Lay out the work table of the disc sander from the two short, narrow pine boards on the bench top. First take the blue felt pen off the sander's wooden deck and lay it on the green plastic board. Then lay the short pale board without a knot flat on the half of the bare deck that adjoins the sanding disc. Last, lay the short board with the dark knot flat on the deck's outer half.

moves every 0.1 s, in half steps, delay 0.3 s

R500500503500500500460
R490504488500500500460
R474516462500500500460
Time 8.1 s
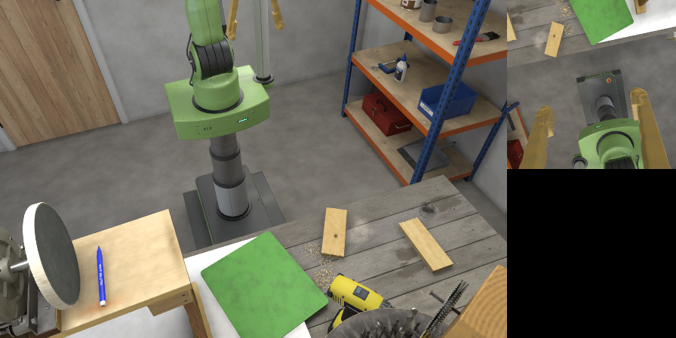C546 R494604452500600500405501470096e441554587

R460528435
R448538418500500500460
R443540412498500501460
R441542409498500501460
R442540410
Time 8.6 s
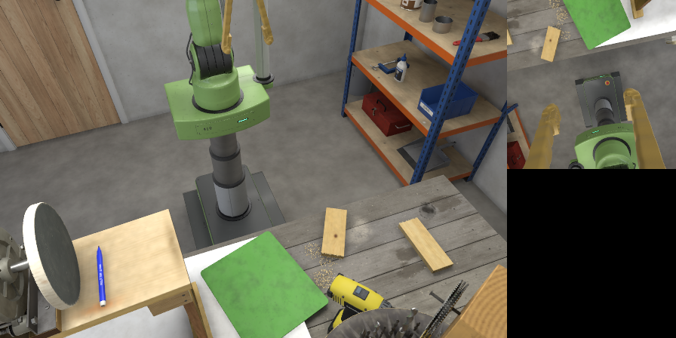C546 R488609443501600501405501470076e444553583

R442542410
R439542410
R439544410
R439542413
R439544413
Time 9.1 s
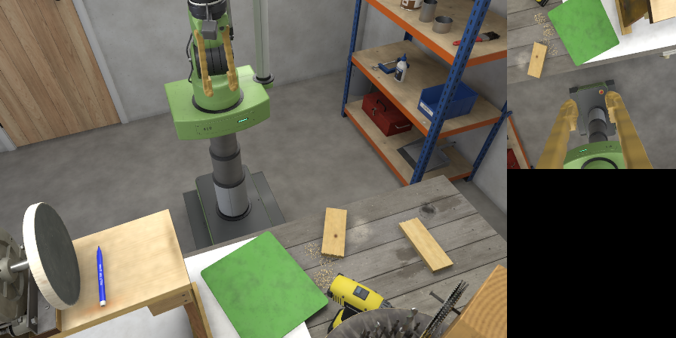C546 R472620419501600501405502470032e450551565

R439544416
R436544418497498503500
R434546420
R434546420
R434546420
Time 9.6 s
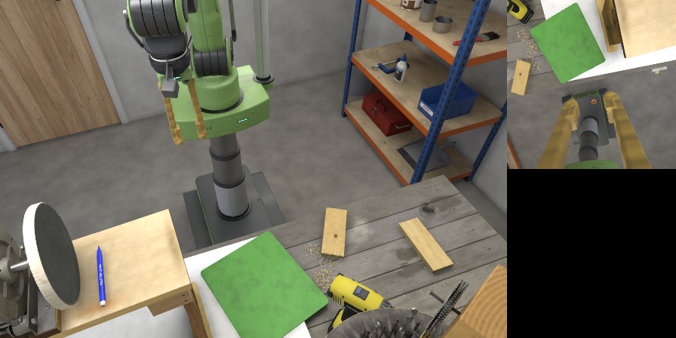C546 R456632396501600501405502470032e451553544

R434546422
R434546422
R433548421
R433548421
R431548422
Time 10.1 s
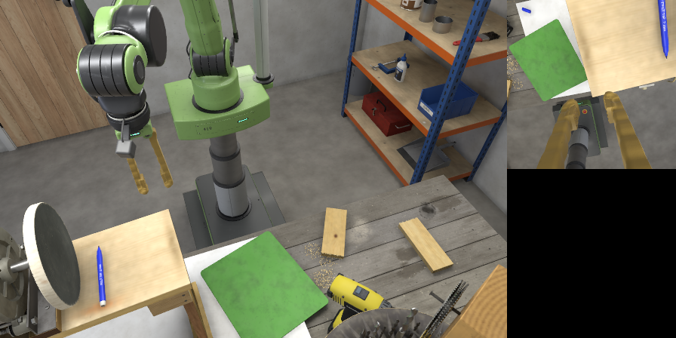C546 R438645375501600500405501469032e448558522

R431546422
R434544425
R444538435
R457530450
R474516472
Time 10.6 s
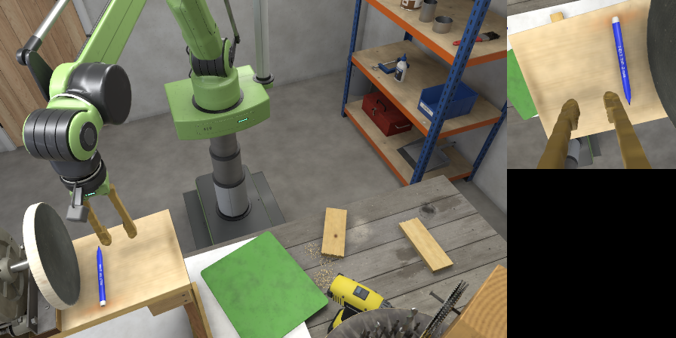C546 R418659353501600500405501469032e439572495

R487506490
hold
hold
hold
hold
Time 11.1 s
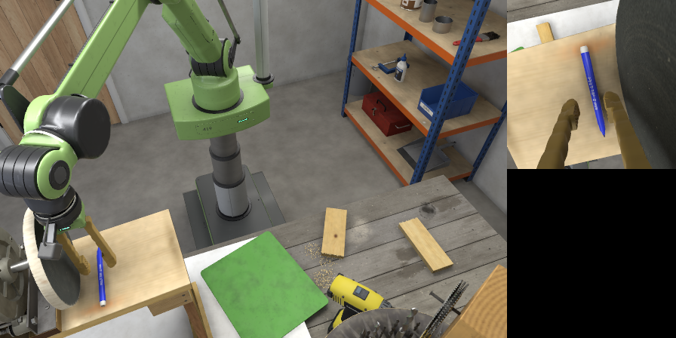C546 R412664346500600500405500469032e436578488

R500494503
R498494504
R498494504
hold
hold
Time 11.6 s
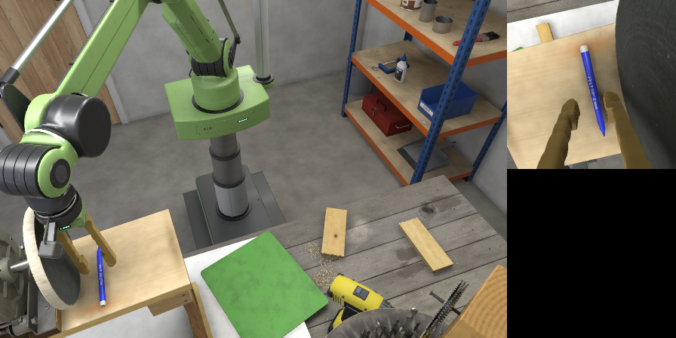C546 R412664346500600500405500469032e436577488

hold
R499512498500498500500
R498528494
R498536494
R497530500500500500475
R497518503
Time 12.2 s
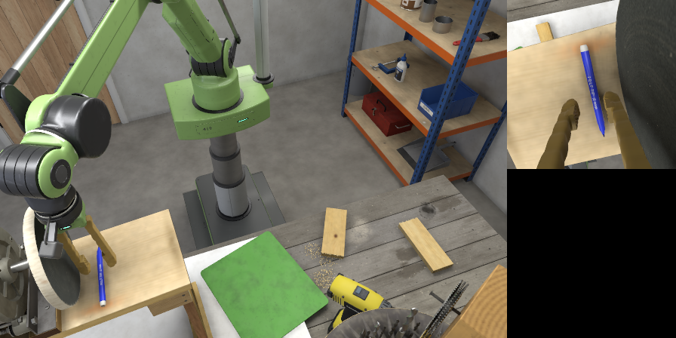C546 R412665346500600500405500469032e436578488

R498508501
hold
hold
R494504499
hold
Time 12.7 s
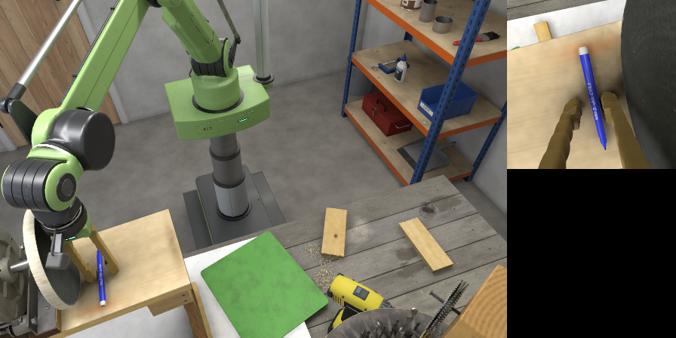C546 R412671345501600500405501468023e436579486

hold
hold
R501478504
R508452506
R525436515
R542442523
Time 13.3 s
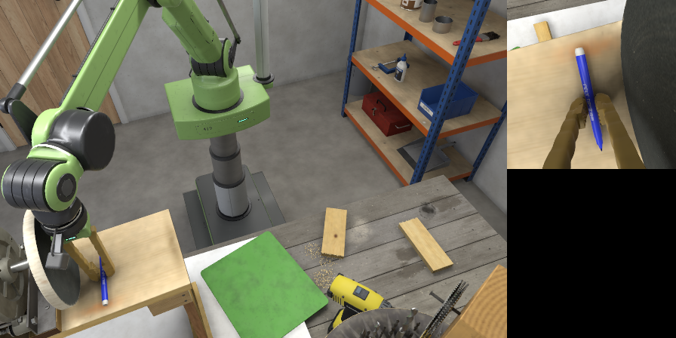C546 R412671345501600500405501468010e436579486

R563458533
R585472547
R598484554
R604490554
R603494553
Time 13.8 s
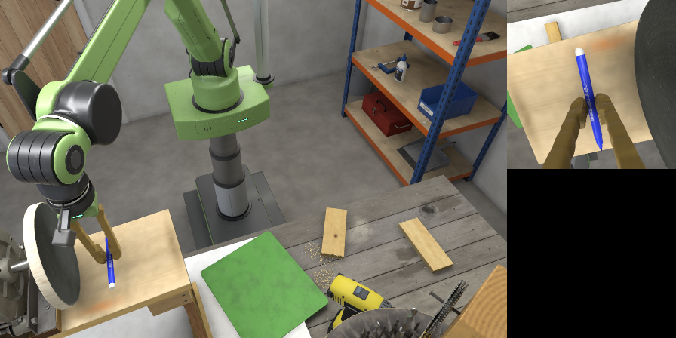C546 R420659349500600500405500468010e440574492

R604494554
R604500554
R600510553
R596528551
R591544547
